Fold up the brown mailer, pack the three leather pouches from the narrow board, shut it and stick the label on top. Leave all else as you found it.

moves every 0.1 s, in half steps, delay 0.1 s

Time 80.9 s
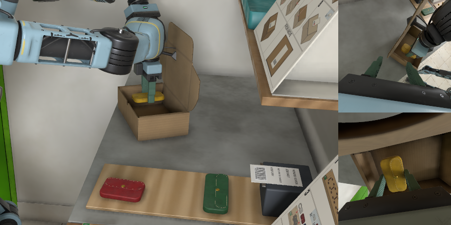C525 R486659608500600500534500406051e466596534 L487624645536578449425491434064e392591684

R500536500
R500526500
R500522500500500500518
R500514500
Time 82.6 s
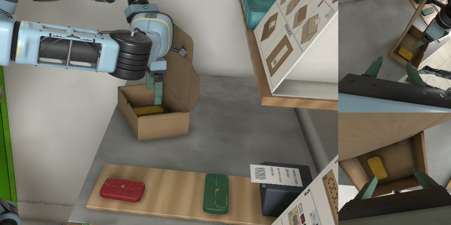C525 R491649588501600500522500403100e476590516 L488624645536578449425491434064e392591684

R528494386501516502500e514496388
R523496384500516500500
R516496383498516501500
R499498385498516501500
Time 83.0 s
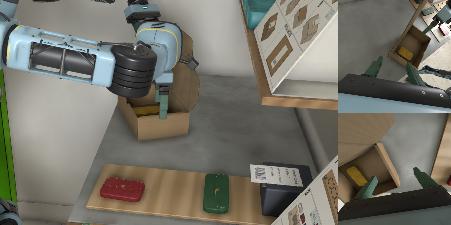C525 R496648562501600500510500401100e479590490 L487623645536578449425491434064e392591684

R481500385498516501500
R466502387498514501500e470492390
R458504389500516500500e462488392
R455506391500516500500
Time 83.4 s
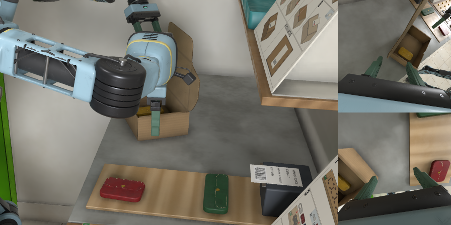C525 R493648540501600500500500400100e474589466 L487623645536578449425491434064e392591684

R455506391499516503500
R457502392499516503500
R457504390500516500500
R455504391500514500500
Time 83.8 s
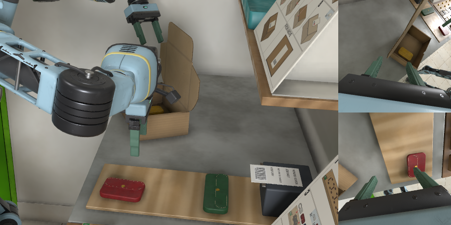C525 R482649513500600500486500401100e462587442 L487623645536578449425491434064e392591684

R458504398498514501500
R475502436498510501500
R492500479
hold
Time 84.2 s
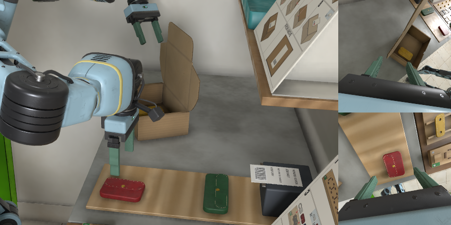C525 R474649496501600500478500403100e445582426 L487623645536578449425491434064e392591684

hold
hold
hold
hold
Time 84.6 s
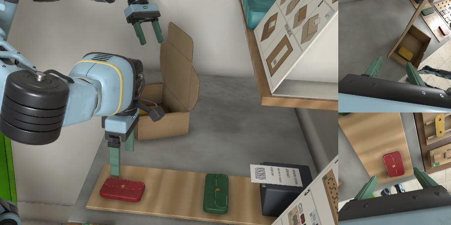C525 R475649496500600500478500403100e445582426 L487623645536578449425491434064e392591684

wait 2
R500528500500500500488
R500556500
R499568498
R500564500500498500500
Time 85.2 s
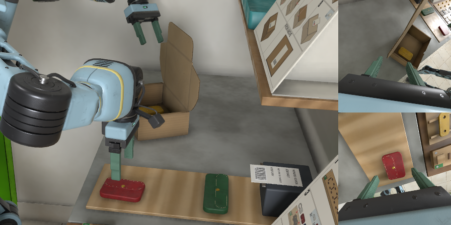C525 R475655496500600499478499403088e446584427 L487623645536578449425491434064e392591684

R498550501e508510507
R498536501
R500528500
R500528500
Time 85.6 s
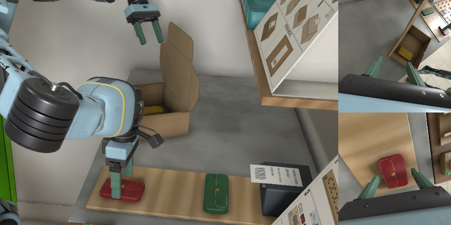C525 R475667496500600499478499402088e448587428 L487623645536578449425491434064e392591684

R500518500
hold
R500500500500500500474
hold
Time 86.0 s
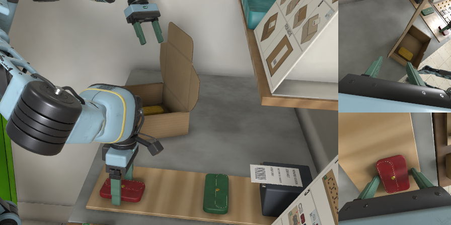C525 R474670496500600499479499402088e448589429 L487623645536578449425491434064e392591684

hold
hold
hold
hold
